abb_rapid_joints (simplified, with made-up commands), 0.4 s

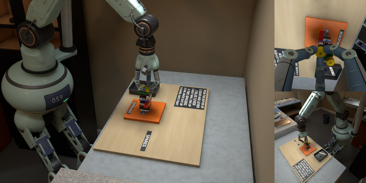R joints -15 26 98 -3 47 -164, 478 129 142, 1 0 -100, -100 -1 -1, 16, tips 0 -15 146, 14 8 146, -15 8 146. Torso joints 251. Base. Camera 1110 -698 717, -56 67 -49, 78 63 -3
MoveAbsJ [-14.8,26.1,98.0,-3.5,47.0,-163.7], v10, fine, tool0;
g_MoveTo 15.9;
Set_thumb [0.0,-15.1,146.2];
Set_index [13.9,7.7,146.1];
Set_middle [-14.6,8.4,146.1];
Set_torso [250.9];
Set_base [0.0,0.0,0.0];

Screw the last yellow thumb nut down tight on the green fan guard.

MoveAbsJ [-14.9,26.8,97.5,-3.6,47.4,-164.0], v10, fine, tool0;
g_MoveTo 1.4;
Set_thumb [0.0,-5.1,141.2];
Set_index [0.7,0.3,138.4];
Set_middle [-1.4,1.2,138.5];
Set_base [-0.1,0.0,0.0];
